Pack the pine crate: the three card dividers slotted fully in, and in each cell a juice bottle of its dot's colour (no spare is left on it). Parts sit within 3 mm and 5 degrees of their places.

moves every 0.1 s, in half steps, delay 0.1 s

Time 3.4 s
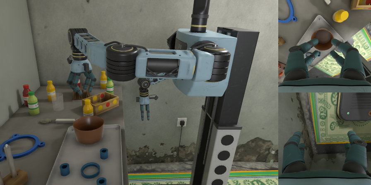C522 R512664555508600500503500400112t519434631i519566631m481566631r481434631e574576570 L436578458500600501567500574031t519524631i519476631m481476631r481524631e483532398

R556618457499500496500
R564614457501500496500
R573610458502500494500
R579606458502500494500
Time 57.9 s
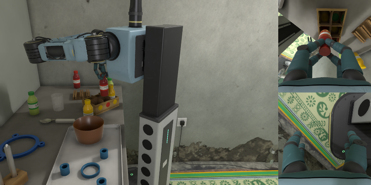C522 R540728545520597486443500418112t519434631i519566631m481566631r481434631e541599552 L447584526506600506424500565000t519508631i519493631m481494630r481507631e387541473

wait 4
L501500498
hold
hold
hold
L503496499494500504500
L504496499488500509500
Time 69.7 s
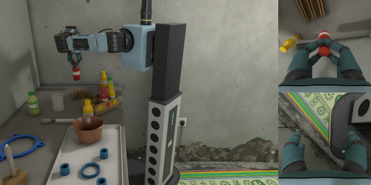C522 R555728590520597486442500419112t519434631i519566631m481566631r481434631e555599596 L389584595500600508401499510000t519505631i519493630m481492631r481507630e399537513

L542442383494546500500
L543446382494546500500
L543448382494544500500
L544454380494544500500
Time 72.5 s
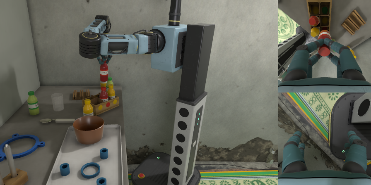C522 R592728591520597486442500418112t519434631i519566631m481566631r481434631e593599598 L445568545500600500424500566000t520505631i519493630m481492631r481507630e443532472

hold
hold
hold
hold
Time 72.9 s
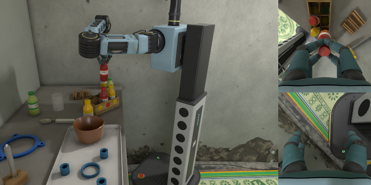C522 R593728591520597486442500418112t519434631i519566631m481566631r481434631e593599598 L446568545500600500424500566000t520505631i519493630m481492631r481507630e443532472

hold
hold
hold
hold
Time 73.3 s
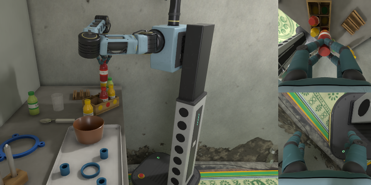C522 R593728591520597486442500418112t519434631i519566631m481566631r481434631e593599598 L445568545500600500424500566000t520505631i519493630m481492631r481507630e443532472

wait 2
L504516501
L508538503
L508562503501500498500
L506574500
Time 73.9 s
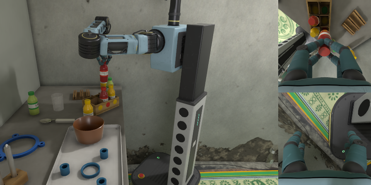C522 R593728591520597486442500418112t519434631i519566631m481566631r481434631e593599598 L446571546500600500425500566000t520505631i519493630m481492631r481507630e443533472

L504574499
L504566499
L504552499
L503542499
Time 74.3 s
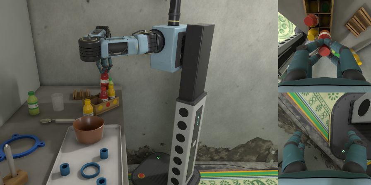C522 R593728591520597486442500418112t519434631i519566631m481566631r481434631e593599598 L446583546501600500425501566000t520505631i519493630m481492631r481507630e444537470

L502538501
L502540501
L502554501
L503566499
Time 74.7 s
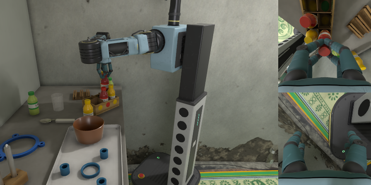C522 R593728591520597486442500418112t519434631i519566631m481566631r481434631e593599598 L446592546501600500425501566000t520505631i519493630m481492631r481507630e445540470

L503566499
L503554499
L503534499
L503520499
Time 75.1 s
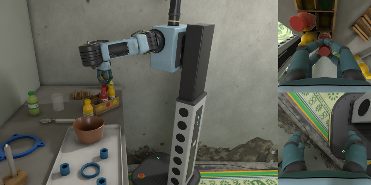C522 R593728591520597486442500418112t519434631i519566631m481566631r481434631e593599598 L446602546501600500424501566000t520505631i519493630m481492631r481507630e445542470

hold
L502502501
hold
hold
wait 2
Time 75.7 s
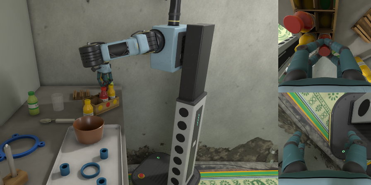C522 R593728591520597486442500418112t519434631i519566631m481566631r481434631e593599598 L446604546501600500424501566000t520505631i519493630m481492631r481507630e445543470

L503500499500502500500t499498498i500504497m500507496r500495497
Lt499510500i500493500m500494499r500507500
Lt499515500i500485501m500485500r500515501
Lt499517501i500483502m500483501r500517501
L502494501t500512500i500485501m500484500r500512501
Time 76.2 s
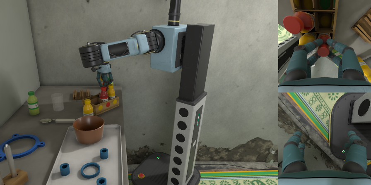C522 R593728591520597486442500418112t519434631i519566631m481566631r481434631e593599598 L446604546501600500425501566015t519515631i519485631m481485631r481515631e445543470

L502476501t500506500i500493500m500493500
L500452500t500502500i500498500m500499500
L499418496i500501500
L499396485
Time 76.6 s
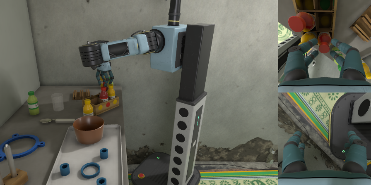C522 R593728591520597486442500418112t519434631i519566631m481566631r481434631e593599598 L446600546501600500425500566033t519524631i519475631m481475631r481524631e445542469

L492402450
L485424414
L479460382
L476486368
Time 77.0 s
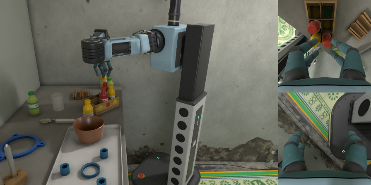C522 R593728591520597486442500418112t519434631i519566631m481566631r481434631e593599598 L444585537501600501425500566032t519524631i519476631m481476631r481524631e449537463

L475510363
L475520363e617466411
L474528365e618472426
L476532368497498501500e613476441
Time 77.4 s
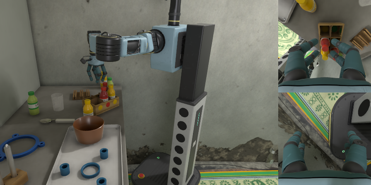C522 R593728591520597486442500418112t519434631i519566631m481566631r481434631e593599598 L439587511501600501425500566032t519524631i519476631m481476631r481524631e472529442

L475536370e603476456
L477538377e587478470
L482536398497500501500e564484483
L487528425e545490488
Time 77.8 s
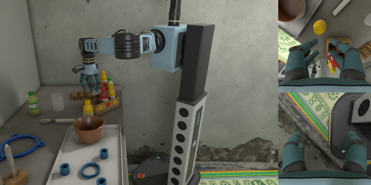C522 R593728591520597486442500418112t519434631i519566631m481566631r481434631e593599598 L436592492501600501425500566032t519524631i519476631m481476631r481524631e485526437

L492516457
hold
hold
hold
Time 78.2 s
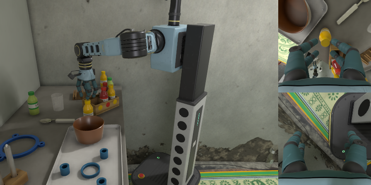C522 R593728591520597486442500418112t519434631i519566631m481566631r481434631e593599598 L434595484500600500425500566032t519524631i519476631m481476631r481524631e491525435

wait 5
L501500504
hold
hold
L501498503
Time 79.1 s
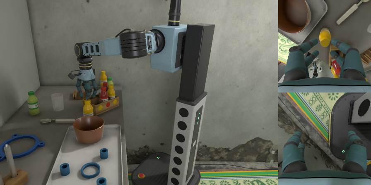C522 R593728591520597486442500418112t519434631i519566631m481566631r481434631e593599598 L434595485500600500425500566032t519524631i519476631m481476631r481524631e490525436

L501498503
hold
L501502503t500495500i500505500m500505500r500494500
L499520502
L499538502t500495500i500505500m500505500
L497552501t500495500i500505500m500505500r500494500
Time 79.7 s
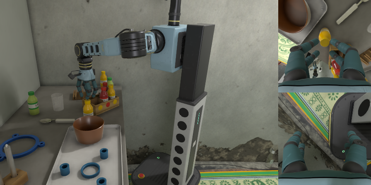C522 R593728591520597486442500418112t519434631i519566631m481566631r481434631e593599598 L434596485500600500425500566025t519520631i519479631m481479631r481520631e490525436

L499552502t500495500i500505500m500505500r500494500
L500542500t500495500i500505500m500505500r500494500
L502528501t500495500i500505500m500505500r500494500
Lt500495500i500505500m500505500r500494500
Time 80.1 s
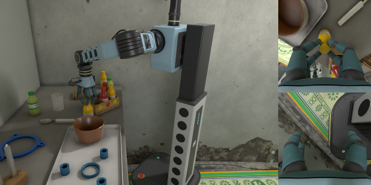C522 R593728591520597486442500418112t519434631i519566631m481566631r481434631e593599598 L434605485501600500425500566014t519515631i519484631m481485631r481514631e487525436

Lt500495500i500505500m500505500r500494500
Lt500495500i500505500m500505500r500494500
Lt500499500i500501500m500505500r500495500
Lm500505500
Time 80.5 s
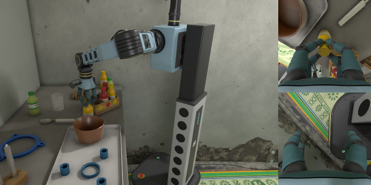C522 R593728591520597486442500418112t519434631i519566631m481566631r481434631e593599598 L434606485500600500425500566005t519510632i519489632m481490631r481508631e486525436

Lt500497499i500505498m500503499r500496498
Lt500493497i500510496m500507496r500492495
L499496502t500492496i500512495m500509495r500490494
L501478503t500493497r500490495
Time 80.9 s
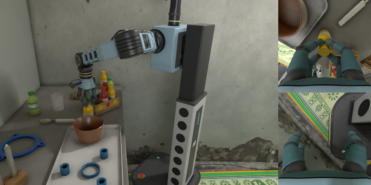C522 R593728591520597486442500418112t519434631i519566631m481566631r481434631e593599598 L434606485500600500425500566004t519509631i519489632m481492631r481506631e486525436

L502452507
L505420527e510504495
L509398550e496510499
L514396579t499494497i500512495m500509496r500489495e468516507
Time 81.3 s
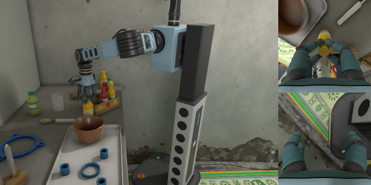C522 R593728591520597486442500418112t519434631i519566631m481566631r481434631e593599598 L434600486500600500425500566001t519507630i519490631m481493631r481506631e488525436

L516408602500500500500t499493497i500513494m500510495r500488494e438518518
L517432619t499492497i500514494m500511495r500487494
L518456621
L516486602
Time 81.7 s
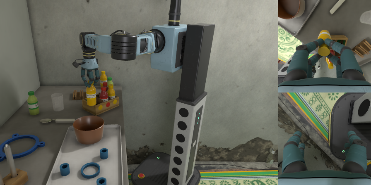C522 R593728591520597486442500418112t519434631i519566631m481566631r481434631e592599598 L436584501500600500425500566001t519507630i519490631m481493631r481506631e480528438

L514510573
L509516539
hold
hold
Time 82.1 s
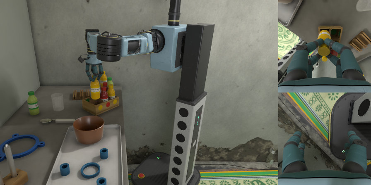C522 R593728591520597486442500418112t519434631i519566631m481566631r481434631e592599598 L438584515500600500425500566000t519507631i519490631m481493631r481505631e467530445

hold
hold
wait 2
L503510503
L505522504
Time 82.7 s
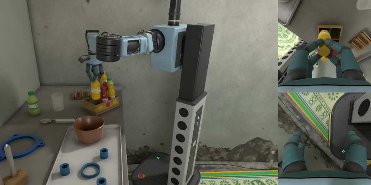C522 R593728591520597486442500418112t519434631i519566631m481566631r481434631e592599598 L438584515500600500425500566000t519507631i519490631m481493631r481505631e467530445

L505534504
L503540503
L502554501
L502568501
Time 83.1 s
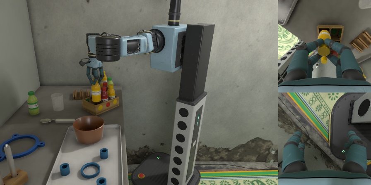C522 R593728591520597486442500418112t519434631i519566631m481566631r481434631e592599598 L438591516500600500425500566000t519507631i519490631m481493631r481505631e466531445

L502570501
L502562501
L502542501
L502524501
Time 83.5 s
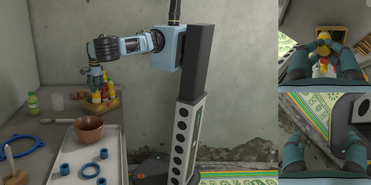C522 R593728591520597486442500418112t519434631i519566631m481566631r481434631e592599598 L438602516500600500425500566000t519507631i519490631m481493631r481505631e465532446

hold
hold
hold
hold
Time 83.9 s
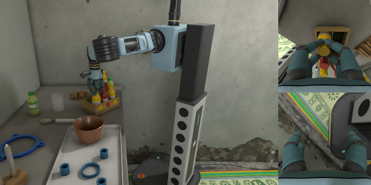C522 R593728591520597486442500418112t519434631i519566631m481566631r481434631e592599598 L438604516500600500425500566000t519507631i519490631m481493631r481505631e465532447

hold
L503500499
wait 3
L502500501500498500500
Lt499498498i500507496m500505497r500495496
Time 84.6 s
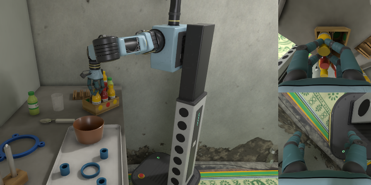C522 R593728591520597486442500418112t519434631i519566631m481566631r481434631e592599598 L438604516500600500425500566000t519507631i519490631m481493631r481505631e465532446

Lt499509500i500496499m500493500r500508500
Lt499516501i500487500m500484501r500517501
Lt500516501i500485501m500484501r500518501
L502496501t500513500r500517500
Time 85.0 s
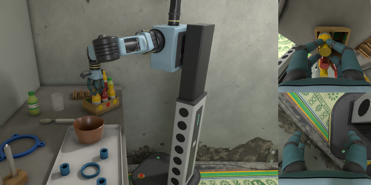C522 R593728591520597486442500418112t519434631i519566631m481566631r481434631e592599598 L438605516500600500424500565017t518517631i519484631m481485631r481514631e465532446

L502478501t500505500i500495500r500507500
L502452501t500501500r500502500
L501418503t500498500r500499500
L504398512
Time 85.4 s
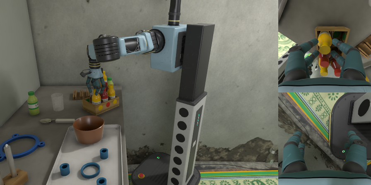C522 R593728591520597486442500418112t519434631i519566631m481566631r481434631e592599598 L439601516500600500424500565033t519525631i519477631m481477631r481525631e465531446

L512402545r500499500
L519424583
L524458617
L524486632
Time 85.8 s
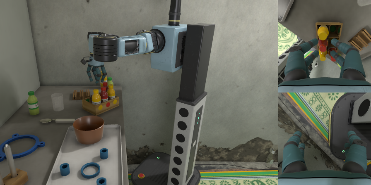C522 R593728591520597486442500418112t519434631i519566631m481566631r481434631e592599598 L440586522500600500424499565031t519524631i519477631m481477631r481524631e462532449

L527508637e405532621
L529520636
L530528634
L529532632
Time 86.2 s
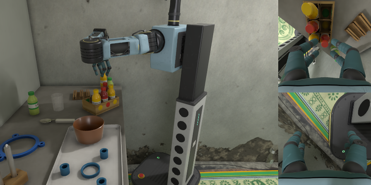C522 R593728591520597486442500418112t519434631i519566631m481566631r481434631e593599598 L444585544500600499424501565031t519524631i519477631m481477631r481524631e445538468

L528538627
L527540620
L523536600
L518528574
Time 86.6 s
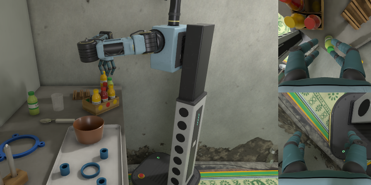C522 R593728591520597486442500418112t519434631i519566631m481566631r481434631e593599598 L448591566501600499424501565031t519524631i519477631m481477631r481524631e438543491

L510516542
L504508518
hold
hold
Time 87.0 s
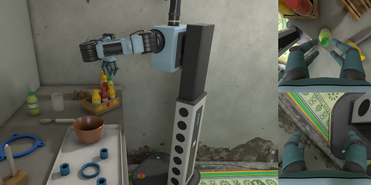C522 R593728591520597486442500418112t519434631i519566631m481566631r481434631e593599598 L450595576500600500424500565031t519524631i519477631m481477631r481524631e437545501

hold
L503500499
hold
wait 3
L501498498
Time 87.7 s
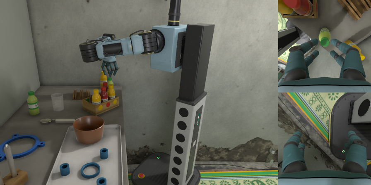C522 R593728591520597486442500418112t519434631i519566631m481566631r481434631e593599598 L450595576500600500424500565031t519524631i519477631m481477631r481524631e437545501

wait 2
L501520498t500495500i500505500m500505500r500495500
L499540497
L499554496t500495500i500505500m500505500r500495500
L499552497t500495500i500505500m500505500r500495500
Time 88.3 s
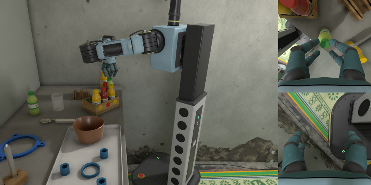C522 R593728591520597486442500418112t519434631i519566631m481566631r481434631e593599598 L450600576500600500424500565022t519519631i519481631m481481631r481519631e438547500

L501542498t500495500i500505500m500505500r500495500
L503528499t500495500i500505500m500505500r500495500
L503514499t500495500i500505500m500505500r500495500
Lt500495500i500505500m500505500r500495500
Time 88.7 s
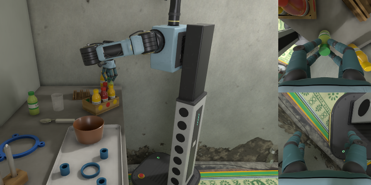C522 R593728591520597486442500418112t519434631i519566631m481566631r481434631e593599598 L450606576500600500424500565012t519514631i519485631m481486631r481515631e438549500

Lt500495500i500505500m500505500r500495500
Lt500495500i500505500m500505500r500495500
Lt500495500i500505500m500505500r500495500
Lt500495500i500505500m500501500r500494500
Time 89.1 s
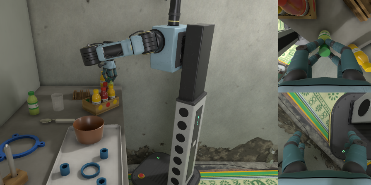C522 R593728591520597486442500418112t519434631i519566631m481566631r481434631e593599598 L450606576500600500424500565001t519508631i519491631m481491632r481509632e438550500

Lt500498499i500503499m500504499r500496499
L501496498t500495497i500508496m500509496r500492496
L501480498i500509495m500510495r500492495
L499458497
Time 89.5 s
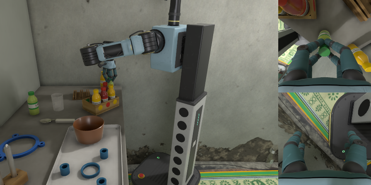C522 R593728591520597486442500418112t519434631i519566631m481566631r481434631e593599598 L450606575500600500424500565000t519507631i519492631m481491632r481508632e438549500

L490430492t500495498
L477414481
L456416458
L435428438
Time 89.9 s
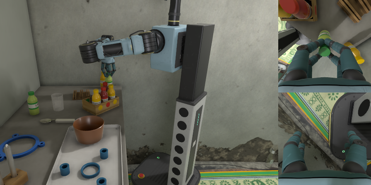C522 R593728591520597486442500418112t519434631i519566631m481566631r481434631e593599598 L447595574500600500424500565000t519506631i519492631m481492631r481508631e438546499

L426444418
L425454407e514468414
L434464395
L445468388
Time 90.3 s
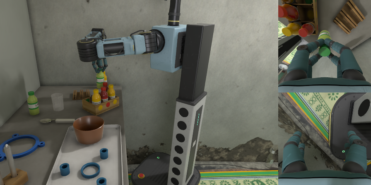C522 R593728591520597486442500418112t519434631i519566631m481566631r481434631e593599598 L435586560500600501424500565000t519506631i519492631m481492631r481508631e439541486

L457474382
L470480378t499494497i500509496m500509496r500490496
L484490379i500511495m500511495r500489495
L495498385t499493497i500512495m500512495r500488495
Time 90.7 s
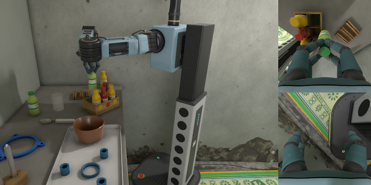C522 R593728591520597486442500418112t519434631i519566631m481566631r481434631e593599598 L427582540500600501424500565000t519506631i519492631m481493631r481508631e445537469

L504510408
L504518436
L504516465
Lt499492496i500513494m500513494r500487494
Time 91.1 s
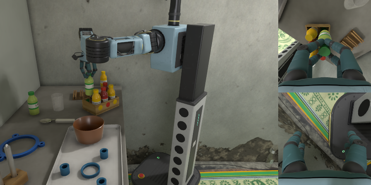C522 R593728591520597486442500418112t519434631i519566631m481566631r481434631e593599598 L427584525500600501424499565000t519506631i519493631m481493631r481508631e455534455

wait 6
L504498501
hold
hold
L506508502
